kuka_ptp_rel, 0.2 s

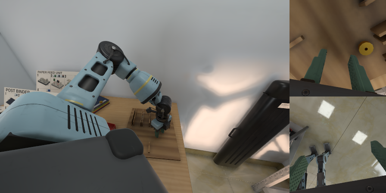R joints 0 131 32 99 125 -83 28, 471 -372 308, 0 0 -100, 0 -100 0, 110. L joints -29 133 27 115 -80 50 -33, 437 324 47, -1 0 -100, 99 10 -1, 38. Torso joints 409. Base. Head 56 33. Camera 162 74 535, 47 70 -54, 83 -56 0

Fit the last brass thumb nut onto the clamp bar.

R: PTP_REL {A1 0.11, A2 -0.11, A3 -0.04, A4 0.09, A5 -0.04, A6 -0.02, A7 0.01}
L: PTP_REL {A1 -0.76, A2 -0.03, A3 0.80, A4 -2.26, A5 0.90, A6 0.67, A7 -7.22}
